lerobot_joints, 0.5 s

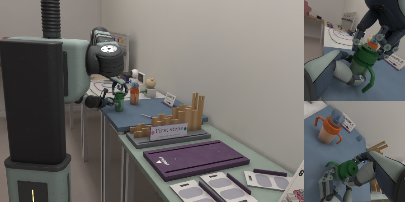R joints 111 -20 14 62 62 -42 65, 571 -164 104, 1 0 -100, 5 -100 0, 51, tips 11 6 104, 20 70 105, 5 70 105, -8 36 47. L joints 74 -1 50 74 -23 51 -1, 568 -158 45, 38 -86 -34, -91 -41 0, 47, tips 13 -10 104, 20 -70 105, 5 -69 105, -9 -36 47. Torso joints 754. Base. Camera -948 -432 516, 96 5 -28, 7 -100 5
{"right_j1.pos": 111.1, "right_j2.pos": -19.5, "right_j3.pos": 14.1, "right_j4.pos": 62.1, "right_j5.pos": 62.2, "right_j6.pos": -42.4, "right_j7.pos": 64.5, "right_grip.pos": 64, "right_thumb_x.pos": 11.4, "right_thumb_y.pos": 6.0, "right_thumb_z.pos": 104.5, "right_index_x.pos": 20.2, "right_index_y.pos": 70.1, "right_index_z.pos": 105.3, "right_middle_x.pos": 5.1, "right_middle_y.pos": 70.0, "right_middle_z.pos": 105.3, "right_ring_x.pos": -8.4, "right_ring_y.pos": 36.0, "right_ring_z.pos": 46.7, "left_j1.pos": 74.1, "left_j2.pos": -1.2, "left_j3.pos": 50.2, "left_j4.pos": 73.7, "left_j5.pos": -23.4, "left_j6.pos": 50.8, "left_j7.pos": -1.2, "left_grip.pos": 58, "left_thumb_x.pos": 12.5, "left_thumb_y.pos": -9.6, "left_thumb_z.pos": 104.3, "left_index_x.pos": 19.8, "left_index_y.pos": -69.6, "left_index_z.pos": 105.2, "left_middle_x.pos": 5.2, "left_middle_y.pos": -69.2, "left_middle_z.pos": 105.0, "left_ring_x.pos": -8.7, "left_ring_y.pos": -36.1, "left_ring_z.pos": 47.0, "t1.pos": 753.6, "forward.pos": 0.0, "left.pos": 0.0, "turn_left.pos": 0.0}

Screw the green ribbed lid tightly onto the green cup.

{"right_j1.pos": 125.7, "right_j2.pos": -5.5, "right_j3.pos": 19.5, "right_j4.pos": 97.2, "right_j5.pos": 37.4, "right_j6.pos": 1.6, "right_j7.pos": 34.2, "right_grip.pos": 80, "right_thumb_x.pos": 12.8, "right_thumb_y.pos": 1.1, "right_thumb_z.pos": 104.5, "right_index_x.pos": 20.3, "right_index_y.pos": 76.5, "right_index_z.pos": 105.4, "right_middle_x.pos": 5.0, "right_middle_y.pos": 78.1, "right_middle_z.pos": 105.3, "right_ring_x.pos": -8.3, "right_ring_y.pos": 33.8, "right_ring_z.pos": 54.3, "left_j1.pos": 74.0, "left_j2.pos": -1.3, "left_j3.pos": 50.2, "left_j4.pos": 73.6, "left_j5.pos": -23.4, "left_j6.pos": 50.8, "left_j7.pos": -1.2, "left_grip.pos": 40, "left_thumb_x.pos": 14.6, "left_thumb_y.pos": -38.6, "left_thumb_z.pos": 97.4, "left_index_x.pos": 18.8, "left_index_y.pos": -54.4, "left_index_z.pos": 103.3, "left_middle_x.pos": 4.4, "left_middle_y.pos": -52.7, "left_middle_z.pos": 101.1, "left_ring_x.pos": -8.6, "left_ring_y.pos": -35.6, "left_ring_z.pos": 47.3, "t1.pos": 753.7, "forward.pos": 0.0, "left.pos": 0.0, "turn_left.pos": 0.0}
